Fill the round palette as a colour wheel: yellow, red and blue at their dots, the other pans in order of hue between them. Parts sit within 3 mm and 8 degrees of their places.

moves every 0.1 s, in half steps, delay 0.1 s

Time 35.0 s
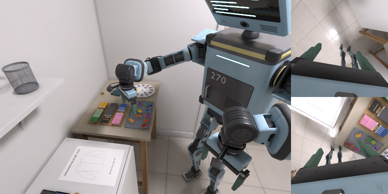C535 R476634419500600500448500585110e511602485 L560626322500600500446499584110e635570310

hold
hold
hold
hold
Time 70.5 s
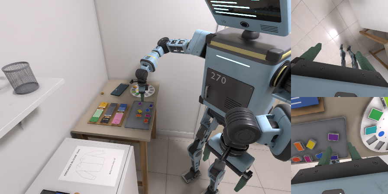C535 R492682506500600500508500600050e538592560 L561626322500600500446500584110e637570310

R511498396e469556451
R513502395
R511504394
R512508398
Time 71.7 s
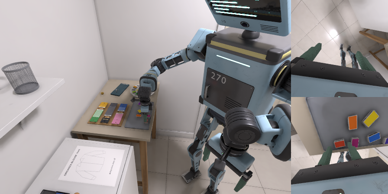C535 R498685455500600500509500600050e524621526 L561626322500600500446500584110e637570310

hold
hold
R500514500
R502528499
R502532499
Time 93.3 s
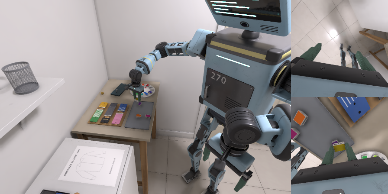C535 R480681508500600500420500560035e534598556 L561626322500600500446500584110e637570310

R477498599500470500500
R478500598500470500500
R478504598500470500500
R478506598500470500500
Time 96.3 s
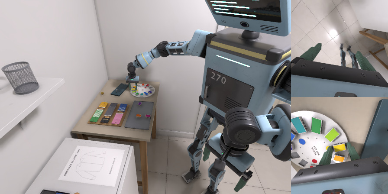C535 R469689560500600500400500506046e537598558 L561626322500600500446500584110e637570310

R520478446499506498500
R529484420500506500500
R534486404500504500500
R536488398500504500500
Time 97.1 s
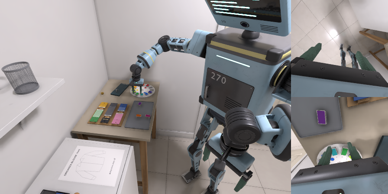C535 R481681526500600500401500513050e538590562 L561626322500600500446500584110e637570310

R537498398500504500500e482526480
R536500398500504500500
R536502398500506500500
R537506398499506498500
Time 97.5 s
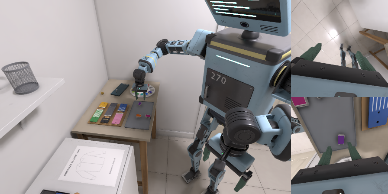C535 R488681504500600500401500517050e535596557 L561626322500600500446500584110e637571310

R536508398499506498500
R536510398500506500500
R535512401500504500500
R530512417500504500500
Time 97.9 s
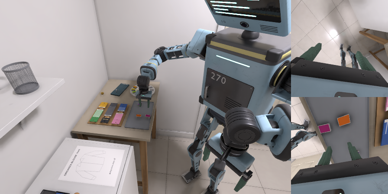C535 R496683482500600500402500521050e530608548 L561626322500600500446500584110e637571309

R524514439500504500500
R512510468
R503504489
hold
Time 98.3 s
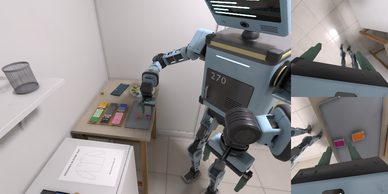C535 R501685468500600500403500524050e527616539 L561626322500600500446500584110e637571309

hold
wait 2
R500514500
R501528502
R501532502
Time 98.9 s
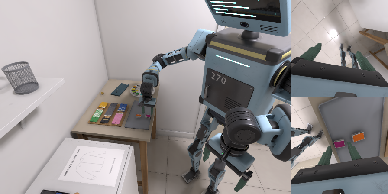C535 R501686468500600500403500524050e528617538 L561626322500600500446500584110e637571310

R500526500500502500483
R500516500
R500506500
hold
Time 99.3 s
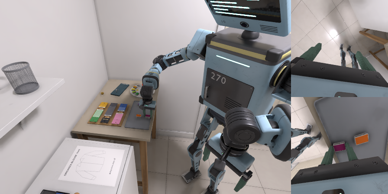C535 R501692468500600500403500524035e528619538 L561626322500600500446500584110e637571309

hold
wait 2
R498476501
R498454505498498501500
R500456530498490501500
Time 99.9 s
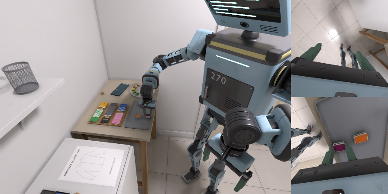C535 R501689468500600500403500524035e528618538 L561626322500600500446500584110e637571309

R506474561500484500500
R508482589500480500500
R506484604500478500500
R508488612500478500500
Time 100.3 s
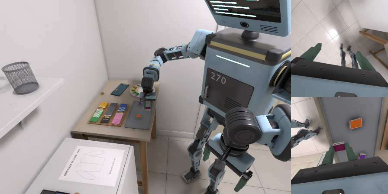C535 R502683483500600500401500512035e531608549 L561626322500600500446500584110e637571309

R508490612502480499500
R508492610502480499500
R508494610499480498500
R508496612499480498500
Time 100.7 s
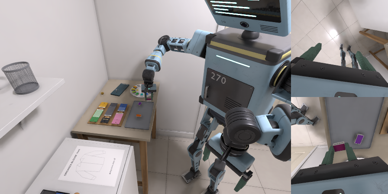C535 R504680507500600500400500496035e539589562 L561626322500600500446500584110e637571309

R508498612500480500500
R508500612500480500500e531436515
R508502610500480500500
R508504610500480500500
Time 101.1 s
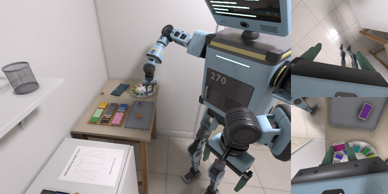C535 R506680531500600500402500481035e546572567 L561626322500600500446500584110e637571309

R507504613502478499500
R508508612502478499500
R508510607500478500500
R505512588500478500500
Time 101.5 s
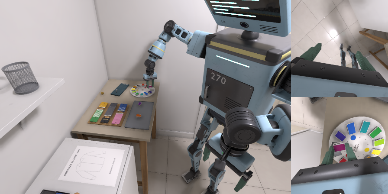C535 R508682556500600500406500466035e550564568 L561626322500600500446500584110e637571309

R503514564500480500500
R503520535500488500500
R501522511
R501516502
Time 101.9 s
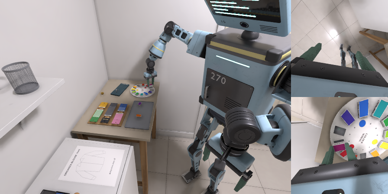C535 R509685568500600500410500456035e551565569 L561626322500600500446500584110e637571309

R500506500
hold
hold
R500510500
R498518501
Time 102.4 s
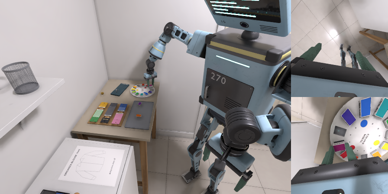C535 R509686568500600500410500456035e550567569 L561626322500600500446500584110e637571309

R498520501
R500518500500500500511
hold
R500506500
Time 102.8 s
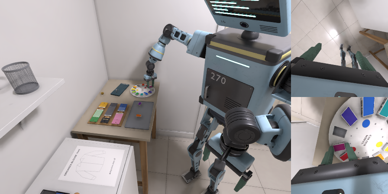C535 R509690568500600500410500456045e549570569 L561626322500600500446500584110e637571309

hold
hold
hold
R500480500
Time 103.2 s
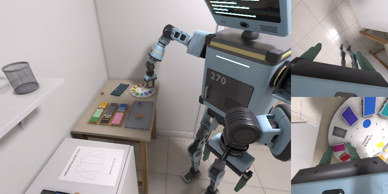C535 R509691568500600500410500456046e549571569 L561626322500600500446500584110e637571309

R500462496500498500504
R491462475500488500500
R481474449500478500500
R474482428500474500500
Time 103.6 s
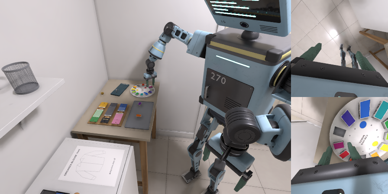C535 R508685566500600500412500453050e550566569 L561626322500600500446500584110e637571309

R469486414500474500500
R466488409500474500500
R465492407500474500500
R465496407498472501500
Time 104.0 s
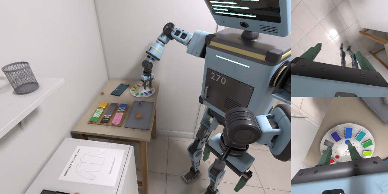C535 R501682548500600500423500436050e548569568 L561626322500600500446500584110e637571309

R465500407498472501500
R466502409500474500500
R465504407500474500500
R465510407500474500500
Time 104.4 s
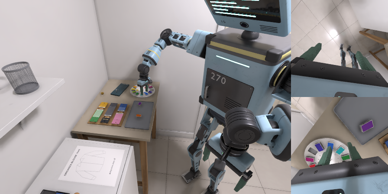C535 R494681528500600500438500422050e542580565 L561626322500600500446500584110e637571309

R467514411500472500500
R473516426500472500500
R481514444500476500500
R490510469498486501500
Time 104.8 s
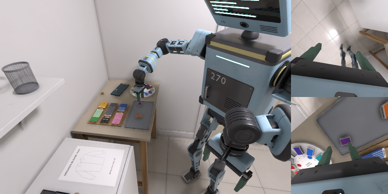C535 R487684509500600500455500411050e535595558 L561626322500600500446500584110e637571309

hold
hold
R501500502500500500500
R500502500
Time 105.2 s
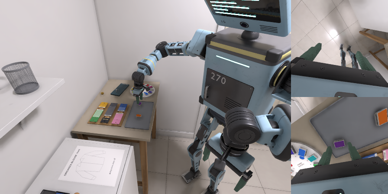C535 R485685505500600500461500408050e534599556 L561626322500600500446500584110e637571309

R498514501
R498528501
R500530500
R501526502500500500483
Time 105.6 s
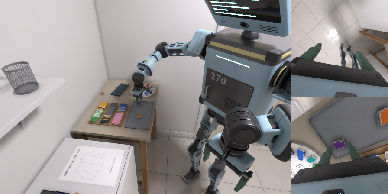C535 R485688505500600500461500408050e534600555 L561626322500600500446500584110e637571309

R500516500
hold
R500502500
hold
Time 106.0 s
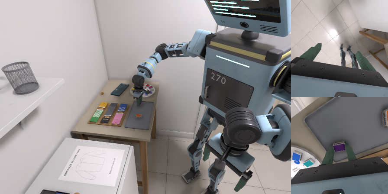C535 R485692506500600500461500408035e534602554 L561626322500600500446500584110e637571309

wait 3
R500476500
R502452504500502500500
R506454515500516500500
R515472533500530500500
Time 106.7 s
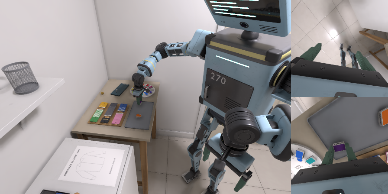C535 R485687506500600500460500408035e534599556 L561626322500600500446500584110e637571309

R523484547500536500500
R525486555500536500500
R529488557500536500500
R529490557500536500500
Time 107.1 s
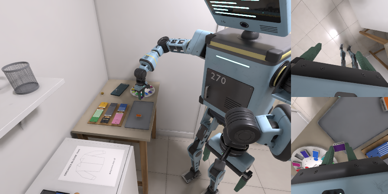C535 R490682515500600500439500421035e538590562 L561626322500600500446500584110e637571309

R529492557502536499500
R529494557501534497500
R527496558499534498500
R527498558500536500500e522462511
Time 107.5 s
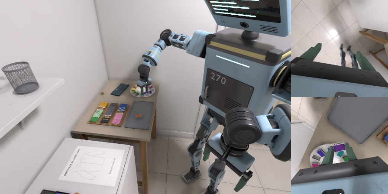C535 R496680527500600500420500440035e543578566 L561626322500600500446500584110e637571309

R529500557500536500500
R529502557500536500500
R530506559502536499500
R527506558502536499500
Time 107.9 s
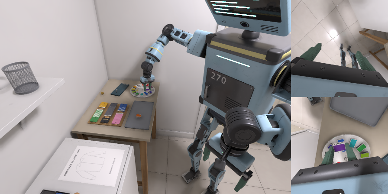C535 R503680540500600500407500464035e547570568 L561626322500600500446500584110e637570310

R527508558500536500500
R528510555500536500500
R523512547500536500500
R516514534500532500500
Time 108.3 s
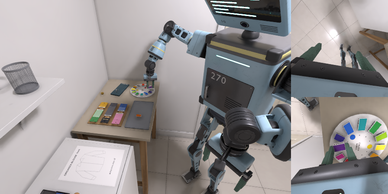C535 R509682552500600500400500491035e550564568 L561626322500600500446500584110e637570310

R508520519500520500500
R503524505
R502516499
hold
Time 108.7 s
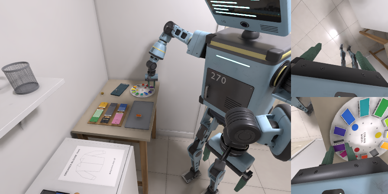C535 R511686557500600500400500507035e550566568 L561626322500600500446500584110e637570310

R500500500
hold
hold
R500506500
R500514500
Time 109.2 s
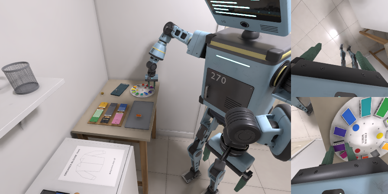C535 R511687557500600500400500506035e549566568 L561626322500600500446500584110e637570310

R501518502
R500516500500500500511
R500510500
R500506500
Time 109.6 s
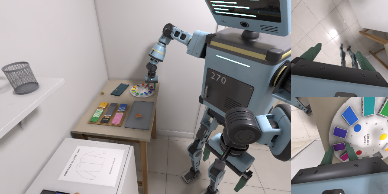C535 R511690557500600500400500506046e548569568 L561626322500600500446500584110e637570310

hold
hold
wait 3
R498480501
R497462495500500500504
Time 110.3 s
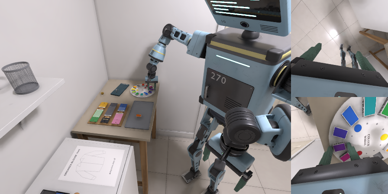C535 R511691557500600500400500506046e548569568 L561626322500600500446500584110e637570310

R492464473500502500500
R485478447
R477484424
R473488408500502500500
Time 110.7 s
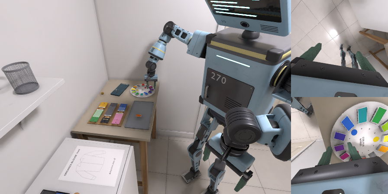C535 R509684551500600500400500507050e549566568 L561626322500600500446500584110e637570310

R471490402
R471490402500502500500
R471492402500502500500
R470496403500502500500
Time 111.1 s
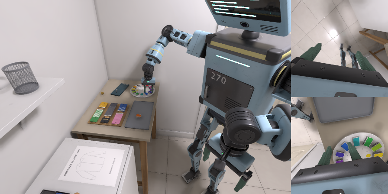C535 R503682531500600500400500508050e545574567 L561626322500600500446500584110e637570310

R470498403500502500500
R471500402500502500500
R471502402500502500500
R471502402500502500500
